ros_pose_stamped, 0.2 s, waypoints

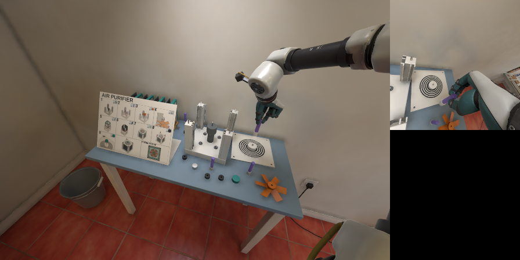R 467 -501 268, 0 0 -100, 22 -98 0, 6, tips 16 35 124, 24 56 126, 6 56 125, -10 43 56, -22 42 51. Base. Head -24 34. Camera 121 -41 618, 70 -33 -63, -40 -91 4
pose: {position: {x: 0.4672, y: -0.5008, z: 0.2680}, orientation: {x: -0.994, y: -0.110, z: 0.002, w: 0.001}}
gripper: {position: 0.0064}
thumb: {thumb_x: 0.0156, thumb_y: 0.0347, thumb_z: 0.1242}
index: {index_x: 0.0245, index_y: 0.0557, index_z: 0.1258}
middle: {middle_x: 0.0065, middle_y: 0.0564, middle_z: 0.1250}
ring: {ring_x: -0.0098, ring_y: 0.0430, ring_z: 0.0560}
little: {little_x: -0.0218, little_y: 0.0419, little_z: 0.0506}
base: {forward: 0.0000, left: 0.0000, turn_left: 0.000}
head: {pan: -0.416, tilt: 0.594}

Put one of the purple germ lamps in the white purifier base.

pose: {position: {x: 0.4676, y: -0.5028, z: 0.2669}, orientation: {x: -0.994, y: -0.110, z: 0.002, w: 0.001}}
gripper: {position: 0.0000}
thumb: {thumb_x: 0.0173, thumb_y: 0.0468, thumb_z: 0.1203}
index: {index_x: 0.0225, index_y: 0.0482, index_z: 0.1230}
middle: {middle_x: 0.0055, middle_y: 0.0524, middle_z: 0.1230}
ring: {ring_x: -0.0100, ring_y: 0.0429, ring_z: 0.0559}
little: {little_x: -0.0213, little_y: 0.0415, little_z: 0.0508}
base: {forward: 0.0530, left: -0.0513, turn_left: 0.214}
